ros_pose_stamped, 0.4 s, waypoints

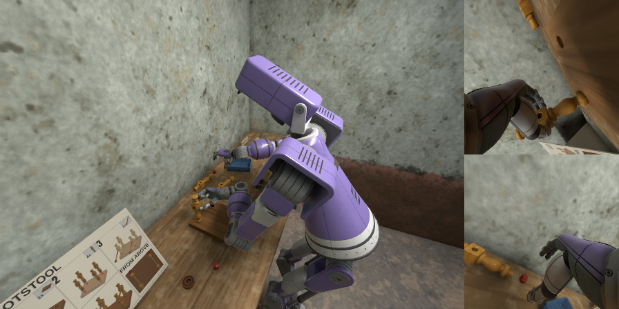R 582 -291 875, 39 -16 -91, 89 -21 41, 76, tips 15 3 125, 24 93 126, 6 95 126, -10 40 66. L 484 94 883, 33 94 -9, -94 33 -2, 34, tips 14 -22 125, 23 -70 125, 7 -71 125, -10 -43 55. Base. Camera -20 666 1583, 41 -76 -50, -89 -45 -4
right_pose: {position: {x: 0.5819, y: -0.2906, z: 0.8748}, orientation: {x: 0.771, y: 0.600, z: 0.105, w: 0.187}}
right_gripper: {position: 0.0760}
right_thumb: {thumb_x: 0.0153, thumb_y: 0.0031, thumb_z: 0.1245}
right_index: {index_x: 0.0237, index_y: 0.0933, index_z: 0.1257}
right_middle: {middle_x: 0.0061, middle_y: 0.0949, middle_z: 0.1255}
right_ring: {ring_x: -0.0099, ring_y: 0.0401, ring_z: 0.0660}
left_pose: {position: {x: 0.4842, y: 0.0941, z: 0.8834}, orientation: {x: -0.433, y: 0.598, z: 0.386, w: 0.553}}
left_gripper: {position: 0.0338}
left_thumb: {thumb_x: 0.0139, thumb_y: -0.0217, thumb_z: 0.1246}
left_index: {index_x: 0.0234, index_y: -0.0705, index_z: 0.1253}
left_middle: {middle_x: 0.0065, middle_y: -0.0706, middle_z: 0.1254}
left_ring: {ring_x: -0.0098, ring_y: -0.0430, ring_z: 0.0555}
base: {forward: 0.0000, left: 0.0000, turn_left: 0.000}

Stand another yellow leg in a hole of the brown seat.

right_pose: {position: {x: 0.6346, y: -0.2068, z: 0.8411}, orientation: {x: 0.771, y: 0.622, z: -0.017, w: 0.134}}
right_gripper: {position: 0.0544}
right_thumb: {thumb_x: 0.0153, thumb_y: 0.0135, thumb_z: 0.1245}
right_index: {index_x: 0.0236, index_y: 0.0822, index_z: 0.1257}
right_middle: {middle_x: 0.0061, middle_y: 0.0828, middle_z: 0.1256}
right_ring: {ring_x: -0.0099, ring_y: 0.0401, ring_z: 0.0653}
left_pose: {position: {x: 0.4802, y: 0.0821, z: 0.8849}, orientation: {x: -0.433, y: 0.598, z: 0.386, w: 0.553}}
left_gripper: {position: 0.0495}
left_thumb: {thumb_x: 0.0143, thumb_y: -0.0147, thumb_z: 0.1246}
left_index: {index_x: 0.0234, index_y: -0.0785, index_z: 0.1253}
left_middle: {middle_x: 0.0065, middle_y: -0.0785, middle_z: 0.1254}
left_ring: {ring_x: -0.0098, ring_y: -0.0413, ring_z: 0.0627}
